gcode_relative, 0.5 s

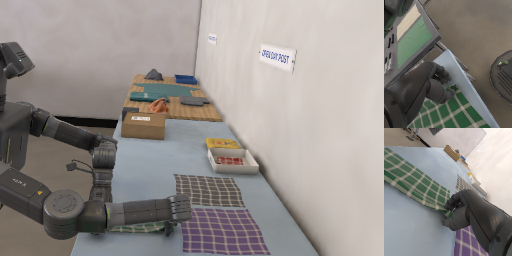R 626 -126 21, 0 27 -96, 0 96 27, 25, tips 15 27 125, 21 66 125, 4 67 125, -13 67 121, -28 69 110. L 390 -127 21, 0 20 -98, 0 98 20, 25, tips 15 -27 124, 21 -67 125, 4 -67 125, -12 -67 122, -28 -69 109. Base. Camera 545 -1159 674, 12 95 -28, 99 -10 10

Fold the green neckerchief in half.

T1 G91 G1 X0.6 Y-37.2 Z0.4 A-12.1 B0.1 C0.0 S24.9
T2 G91 G1 X-0.3 Y-37.3 Z0.5 A-8.9 B0.2 C0.5 S24.9
